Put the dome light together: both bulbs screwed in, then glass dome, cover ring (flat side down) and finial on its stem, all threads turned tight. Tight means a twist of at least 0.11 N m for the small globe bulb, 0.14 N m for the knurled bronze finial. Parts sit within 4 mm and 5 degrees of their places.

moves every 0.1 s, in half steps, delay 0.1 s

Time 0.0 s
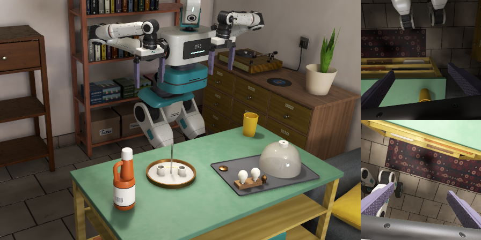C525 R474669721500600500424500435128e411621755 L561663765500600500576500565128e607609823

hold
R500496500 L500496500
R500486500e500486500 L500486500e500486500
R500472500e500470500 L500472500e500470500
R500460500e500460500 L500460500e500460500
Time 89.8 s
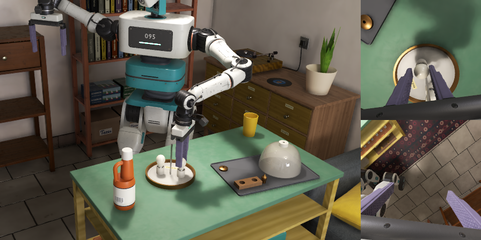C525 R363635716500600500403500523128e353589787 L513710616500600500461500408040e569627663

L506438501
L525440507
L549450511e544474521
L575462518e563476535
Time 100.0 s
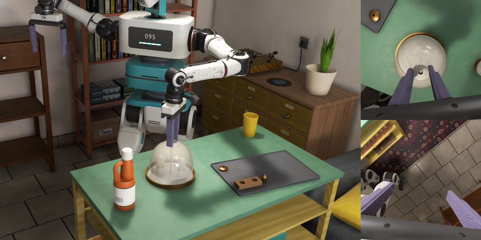C525 R363635716500600500403500523128e353589787 L503690617500600500461500408036e565620660

L500506502
L500506502
L500512500
L500508498
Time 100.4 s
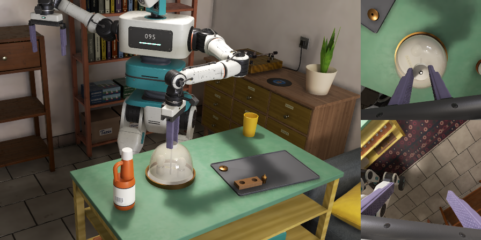C525 R363635716500600500403500523128e353589787 L503692617500600500461500408036e565621660

L500506500
L500506502
L500508502
L500508500
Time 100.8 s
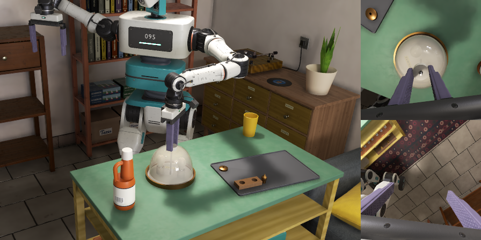C525 R363635716500600500403500523128e353589787 L503695617500600500461500408036e565622660

L500506500
L500506500
L500506500
L500504500
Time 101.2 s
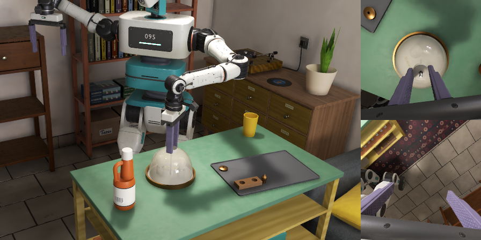C525 R363635716500600500403500523128e353589787 L503697617500600500461500408036e564623660

hold
hold
L500502502502500500520
L500500502
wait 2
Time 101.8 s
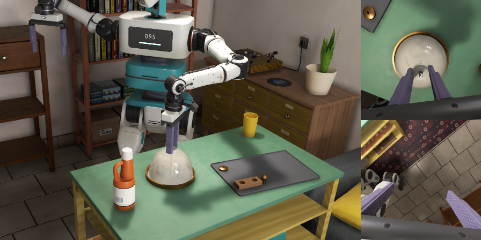C525 R363635716500600500403500523128e353589787 L503697617500600500461500408042e564624660

L502500500
L500500500500500500500
L500500500
hold
hold
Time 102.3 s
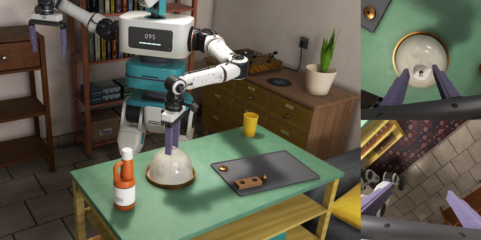C525 R363635716500600500403500523128e353589787 L503697617500600500461500408056e564624660

L500484500
L500466500
L502448500
L508442503500498500500e508468501
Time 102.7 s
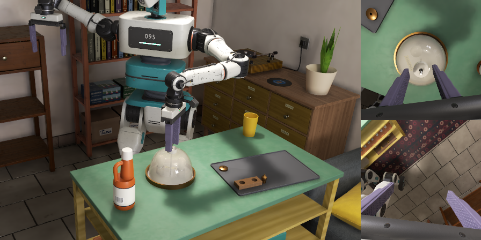C525 R363635716500600500403500523128e353589787 L503692617500600500461500408056e565622660

L529458507500494500500
L557484516500488500500
L578512522500482500500
L590532525502480500500
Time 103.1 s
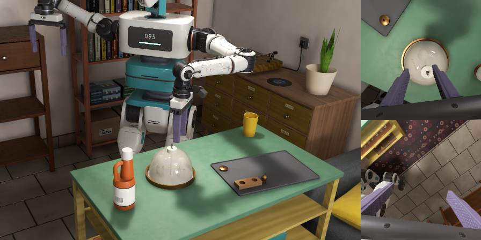C525 R363635716500600500403500523128e353589787 L512685620500600499468499405056e571618663

L594544526502480500500
L592548524500480498500
L588552523500480498500
L586558525500482500500
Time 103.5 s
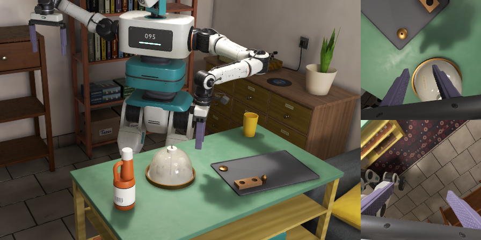C525 R363635716500600500403500523128e353589787 L533695625500600500483500401056e587621673

L584562523500482500500e547508549
L578566522500482500500e538502542
L570570519500484500500e529506535
L559568516500488500500e519516528
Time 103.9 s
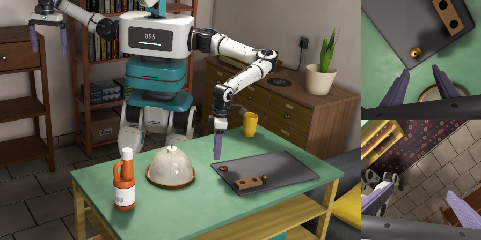C525 R363635716500600500403500523128e353589787 L551710630500600500497500400056e598623684

L539556510500492500500e508514515
L519538506
L506518503500498498500
L500506500
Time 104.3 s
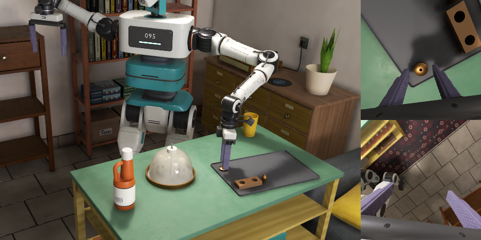C525 R363635716500600500403500523128e353589787 L558720632500600500502500400056e601626688

L498500500500500500500
hold
hold
L498502500
L498506500
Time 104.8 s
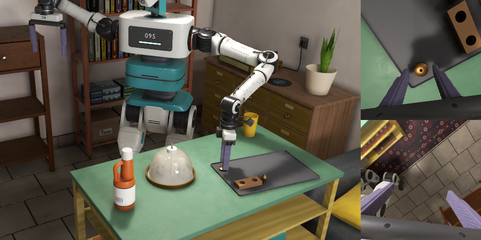C525 R363635716500600500403500523128e353589787 L558721632500600500502500400056e601626688

L500508500
L500510500
L500510500
L500510500
